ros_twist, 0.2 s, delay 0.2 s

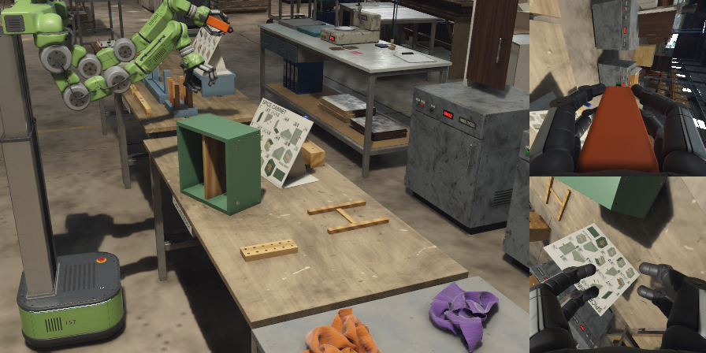R 651 -182 373, 40 -24 -89, -75 47 -46, 56, tips 18 -36 136, 18 36 136, -18 36 136, -18 -36 136. L 808 197 557, 89 0 -46, 46 3 89, 34, tips 19 26 146, 18 -24 146, -18 -25 146, -18 26 146. Base. Camera 281 -2584 988, 23 89 -39, 97 -25 0

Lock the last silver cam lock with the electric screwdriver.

right_twist: {linear: {x: 0.000, y: 0.000, z: 0.000}, angular: {x: 0.00, y: 0.00, z: 0.00}}
right_gripper: {position: 0.056}
right_thumb: {thumb_x: 0.000, thumb_y: 0.000, thumb_z: 0.000}
right_index: {index_x: 0.000, index_y: 0.000, index_z: 0.000}
right_middle: {middle_x: 0.000, middle_y: 0.000, middle_z: 0.000}
right_ring: {ring_x: 0.000, ring_y: 0.000, ring_z: 0.000}
left_twist: {linear: {x: 0.000, y: 0.000, z: 0.000}, angular: {x: 0.00, y: 0.00, z: 0.00}}
left_gripper: {position: 0.019}
left_thumb: {thumb_x: 0.000, thumb_y: 0.000, thumb_z: 0.000}
left_index: {index_x: 0.000, index_y: 0.000, index_z: 0.000}
left_middle: {middle_x: 0.000, middle_y: 0.000, middle_z: 0.000}
left_ring: {ring_x: 0.000, ring_y: 0.000, ring_z: 0.000}
cmd_vel: {linear: {x: 0.106, y: 0.118}, angular: {z: -0.58}}
